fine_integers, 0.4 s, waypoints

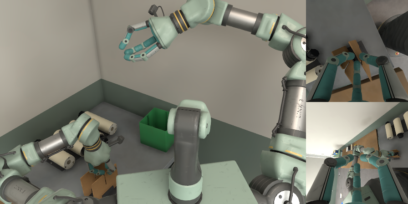R 422 78 1340, 5 89 -46, -6 -46 -89, 19, tips 0 -18 147, 15 9 147, -15 9 147. L 432 190 881, 18 -17 -97, -69 -72 0, 15, tips 0 15 147, 14 -8 147, -13 -8 147. Base. Camera -365 107 1676, 83 -10 -54, -14 -99 -3
42178,7780,133981,-20453,917,-119,1925,0,-1793,14684,1531,886,14650,-1494,861,14689,43217,18998,88061,28114,-11271,3478,1464,0,1514,14660,1356,-779,14686,-1303,-778,14694,0,0,0

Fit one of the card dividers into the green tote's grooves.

42255,7838,133914,-20461,914,-122,1934,0,-1778,14680,1600,890,14705,-1521,888,14703,43217,18998,86461,28072,-11262,3587,0,0,745,14659,608,-334,14693,-558,-317,14701,-11,11,-4
